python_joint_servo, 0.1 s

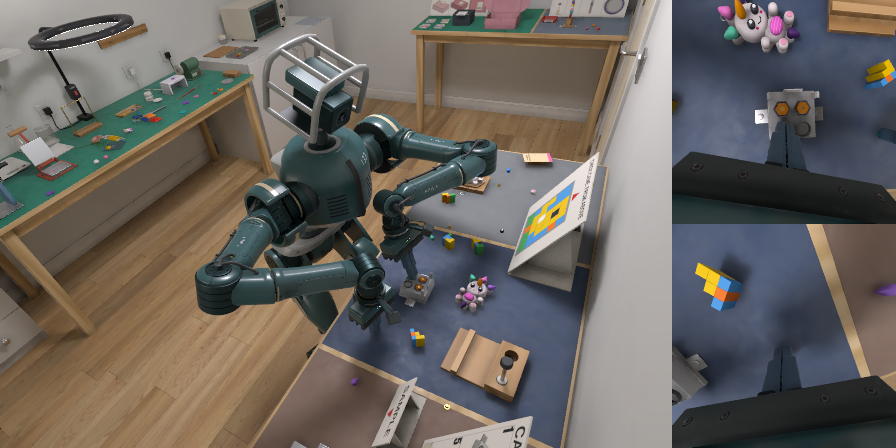R joints 116 54 -120 123 -82 75 -116, 377 -214 18, 1 1 -100, 0 -100 -1, 0. L joints 95 9 -89 117 77 -95 107, 353 -33 52, 33 0 -94, -1 -100 0, 0. Torso joints 247. Base. Camera 799 -621 859, -60 48 -64, 70 70 -13
right.servo_j([2.028, 0.939, -2.092, 2.151, -1.430, 1.300, -2.017])
right.gripper.move(0.000)
left.servo_j([1.656, 0.162, -1.552, 2.047, 1.338, -1.660, 1.867])
left.gripper.move(0.000)
torso.move(0.247)
base.move(0.000, 0.000, 0.000)

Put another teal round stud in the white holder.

right.servo_j([2.024, 0.938, -2.094, 2.150, -1.434, 1.297, -2.017])
left.servo_j([1.655, 0.163, -1.551, 2.047, 1.339, -1.660, 1.865])
left.gripper.move(0.015)
